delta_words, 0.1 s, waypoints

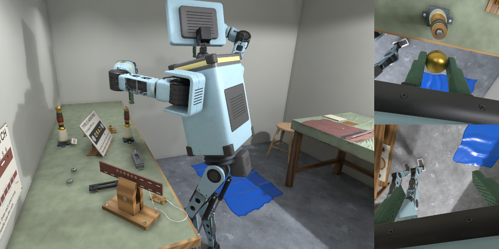R 85 83 1736, 0 100 0, 54 0 84, 110. L -347 360 1468, 0 100 1, -36 -1 93, 33. Base. Camera 625, 1 33 94, 100 -2 0

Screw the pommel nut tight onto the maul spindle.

R right 0 L left 21 down 4 near 10 tipaway 0 close 13 B500500500
